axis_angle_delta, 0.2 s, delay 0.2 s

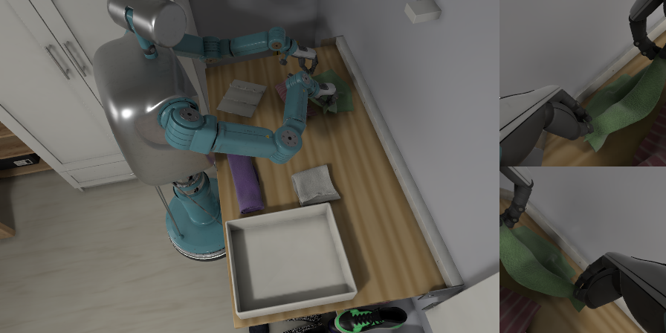R 626 -113 880, 14 3 -99, 98 -15 13, 1, tips 16 41 123, 21 57 125, 5 57 125. L 666 79 881, 13 -8 -99, -95 28 -15, 0, tips 16 -38 125, 22 -54 126, 4 -54 127. Base. Camera 41 -885 1915, 15 53 -84, 90 -43 -11

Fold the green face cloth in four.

right position: -0.9 -3.1 3.4; rotation: -0.41 -0.90 0.14 3.1; gripper: 0.0; thumb: 0.2 1.9 -0.8; index: -0.1 -1.3 -0.5; middle: 0.0 -0.7 -0.3
left position: -0.5 -2.6 3.3; rotation: -0.28 -0.91 0.29 3.1; gripper: 0.0; thumb: 0.3 -2.6 -1.1; index: -0.2 1.8 -0.8; middle: 0.1 1.1 -0.5
base: 0.0 0.0 0.0
